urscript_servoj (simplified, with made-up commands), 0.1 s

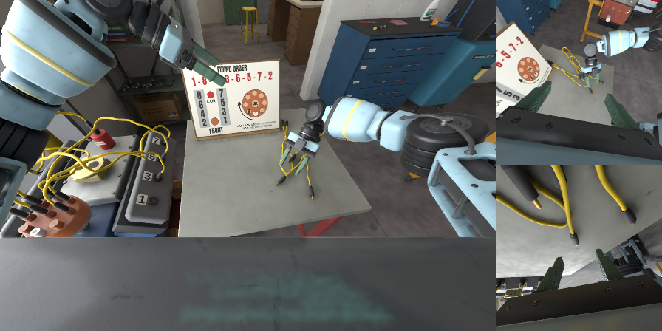R joints 96 23 -112 53 137 -84 60, 498 -159 915, -48 41 -78, -65 -76 1, 59. L joints 95 34 -55 88 101 -74 -22, 550 78 1240, 21 -74 -64, -96 -27 -1, 100. Torso joints 498. Base. Head 0 52. Camera 114 0 1416, 62 0 -79, 0 -100 0
right: servoj([1.6722, 0.3975, -1.9634, 0.9209, 2.3919, -1.4700, 1.0449])
right: rq_move(117)
left: servoj([1.6634, 0.5913, -0.9655, 1.5295, 1.7671, -1.2872, -0.3890])
left: rq_move(22)
set_torso([0.498])
set_base([0.000, 0.000, 0.0000])
set_head([-0.0008, 0.9064])

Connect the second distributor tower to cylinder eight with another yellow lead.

right: servoj([1.6673, 0.3975, -1.9644, 0.9339, 2.3853, -1.4503, 1.0558])
right: rq_move(184)
